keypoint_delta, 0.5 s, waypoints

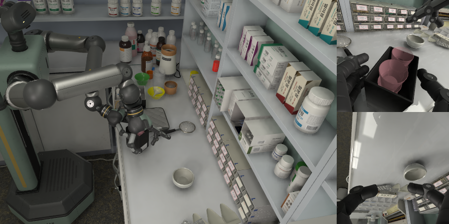R -28 841 757, 31 89 -34, 75 -1 66, 46, tips 0 -33 129, 23 101 130, 0 31 131, -23 97 134. L -82 900 913, 87 34 -36, -34 -12 -93, 84, tips 0 52 145, 23 -49 146, 0 -50 147, -23 -50 147. Camera 992, 4 65 76, 100 -7 0

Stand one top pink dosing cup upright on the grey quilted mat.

R489493550468510514488508503t500500500i500502499m500501500r500506495 L496515507492494489507487493t500500500i500500500m500500500r500499500
